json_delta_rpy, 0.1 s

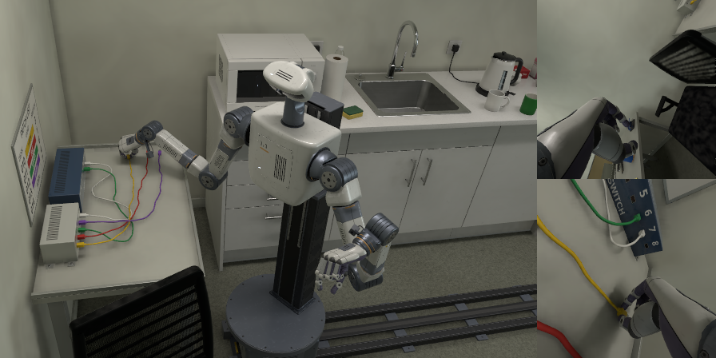R 207 -771 17, -27 -44 -86, 85 -53 1, 1, tips 14 35 124, 18 58 125, 6 44 70, -10 40 62, -21 40 55. L 399 451 276, 58 22 -78, -73 56 -39, 15, tips 15 -26 124, 15 -69 125, 6 -44 74, -10 -41 66, -22 -39 59. Base. Camera 1280 929 1303, -63 -52 -57, -68 73 8

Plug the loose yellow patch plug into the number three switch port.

{"right": {"position": {"x": 0.3, "y": 2.4, "z": 11.2}, "rotation": {"roll": 0.1, "pitch": 0.0, "yaw": 1.5}, "grip": 0.00, "middle": {"middle_x": 0.0, "middle_y": 0.1, "middle_z": -1.0}, "ring": {"ring_x": 0.1, "ring_y": -0.2, "ring_z": -2.6}, "little": {"little_x": -0.5, "little_y": -0.2, "little_z": -1.6}}}
